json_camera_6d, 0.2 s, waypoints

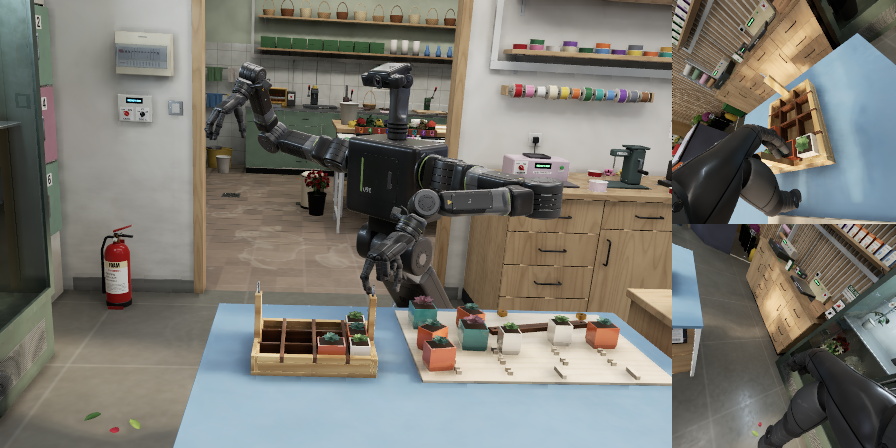R -350 -289 1990, -5 97 25, -71 14 -69, 96, tips 15 -12 123, 21 106 124, 4 106 125, -13 107 122, -28 104 102. L 113 153 1454, 2 99 11, 91 -6 42, 53, tips 14 -13 124, 24 -80 126, 7 -81 125, -10 -40 65, -21 -38 58. Base. Camera 657, 5 -97 -26
{"right": {"position": [-0.350, -0.289, 1.990], "rotation": [0.705, 0.216, -0.675, -0.707, 0.143, -0.693], "gripper": 0.096, "thumb": [0.015, -0.012, 0.123], "index": [0.021, 0.106, 0.124], "middle": [0.004, 0.106, 0.125], "ring": [-0.013, 0.107, 0.122], "little": [-0.028, 0.104, 0.102]}, "left": {"position": [0.113, 0.153, 1.454], "rotation": [-0.423, -0.093, 0.902, 0.906, -0.060, 0.419], "gripper": 0.053, "thumb": [0.014, -0.013, 0.124], "index": [0.024, -0.080, 0.126], "middle": [0.007, -0.081, 0.125], "ring": [-0.010, -0.040, 0.065], "little": [-0.021, -0.038, 0.058]}, "base": [0.000, 0.000, 0.000]}

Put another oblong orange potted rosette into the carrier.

{"right": {"position": [-0.350, -0.289, 1.990], "rotation": [0.705, 0.216, -0.675, -0.707, 0.144, -0.692], "gripper": 0.096, "thumb": [0.015, -0.012, 0.123], "index": [0.021, 0.106, 0.124], "middle": [0.004, 0.106, 0.125], "ring": [-0.013, 0.107, 0.122], "little": [-0.028, 0.104, 0.102]}, "left": {"position": [0.130, 0.158, 1.448], "rotation": [-0.568, -0.100, 0.817, 0.823, -0.109, 0.558], "gripper": 0.053, "thumb": [0.015, -0.013, 0.124], "index": [0.024, -0.080, 0.126], "middle": [0.007, -0.080, 0.125], "ring": [-0.010, -0.040, 0.065], "little": [-0.021, -0.039, 0.059]}, "base": [0.000, 0.000, 0.000]}
